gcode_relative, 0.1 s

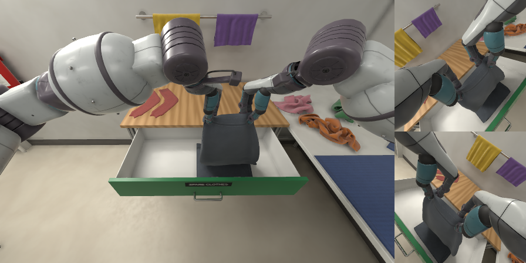R 624 -175 386, 0 5 -100, 94 35 1, 0, tips 24 49 153, 33 69 155, 6 64 153. L 622 -46 384, -2 -5 -100, -94 34 0, 0, tips 19 -53 151, 26 -68 154, 6 -68 154. Base. Head 0 42. Camera 236 0 674, 74 0 -67, 0 -100 0

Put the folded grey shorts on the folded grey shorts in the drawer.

T1 G91 G1 X-4.9 Y1.2 Z-4.7 A0.2 B0.1 C0.0 S0.0
T2 G91 G1 X-5.1 Y0.7 Z-4.8
